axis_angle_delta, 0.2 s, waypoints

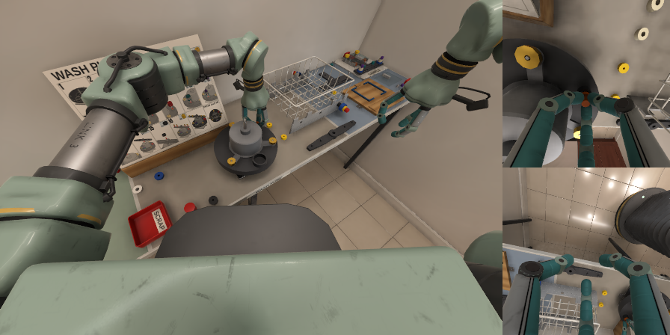R 440 -432 210, 1 0 -100, -23 97 0, 45, tips 0 -30 147, 26 15 146, -26 15 146. L 579 -48 107, 2 -10 -99, 94 -34 5, 8, tips 0 11 146, 11 -6 146, -11 -6 146. Base. Camera 96 -6 554, 53 -2 -85, -4 -100 0

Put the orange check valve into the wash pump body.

right position: 0.0 0.1 0.0; rotation: -0.99 -0.11 -0.06 0.1; gripper: 4.5; thumb: 0.0 0.0 0.0; index: 0.0 0.0 0.0; middle: 0.0 0.0 0.0
left position: 0.0 0.1 -0.4; rotation: -0.75 -0.66 -0.04 0.1; gripper: 0.0; thumb: 0.0 -0.9 -0.4; index: -1.3 0.7 -0.8; middle: 1.3 0.7 -0.8
base: 0.0 0.0 0.0
